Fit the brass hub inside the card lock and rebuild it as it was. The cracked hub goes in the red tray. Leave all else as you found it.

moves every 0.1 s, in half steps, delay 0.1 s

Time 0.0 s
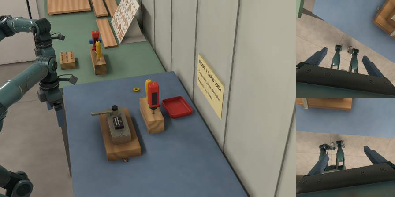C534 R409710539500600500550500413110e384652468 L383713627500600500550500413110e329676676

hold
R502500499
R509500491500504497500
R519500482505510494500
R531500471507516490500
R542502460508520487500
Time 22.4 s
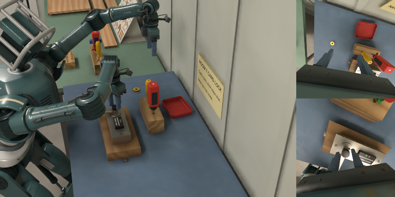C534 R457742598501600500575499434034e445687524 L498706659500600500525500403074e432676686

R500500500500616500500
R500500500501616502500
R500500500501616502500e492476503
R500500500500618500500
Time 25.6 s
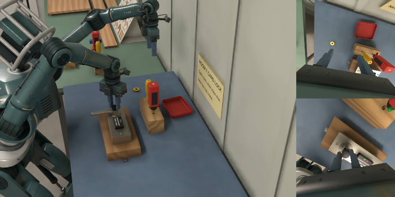C534 R457743598501600500587499451025e416648548 L498706659500600500525500403074e432676686

R500500500500446500500
R500498500500418500500
R500498500500398500500
R500498500500388500500
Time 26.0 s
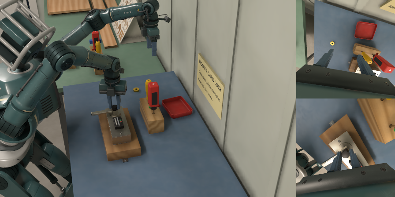C534 R457743598501600500600499495025e420650544 L498706659500600500525500403074e432676686

R500498500500384500500
R500498500500384500500
R500498500500384500500
R501496502500384500500
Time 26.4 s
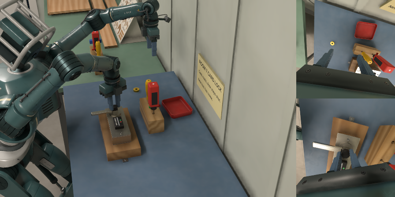C534 R456743598500600500569500572025e427655537 L498706659500600500525500403074e432676686

R501496502500384500500
R501496502500384500500e522528479
R501496502500384500500
R501496502500384500500
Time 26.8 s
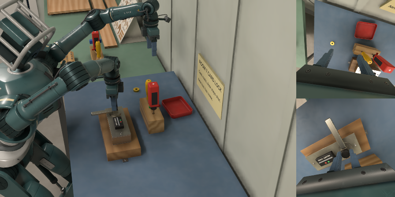C534 R456743598500600500501500600025e433662531 L498706659500600500525500403074e432676686

R501496502500382500500
R501494502500382500500e516526488
R501494502500384500500
R501494502500382500500
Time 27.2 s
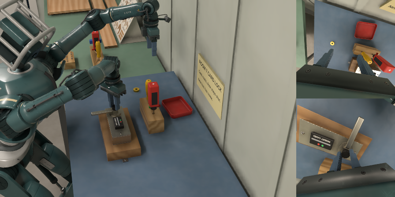C534 R456743598500600500418500557025e437669528 L498706659500600500525500403074e432676686

R501494502500382500500
R501494502500382500500e510522493
R501494502500384500500
R501494502500384500500
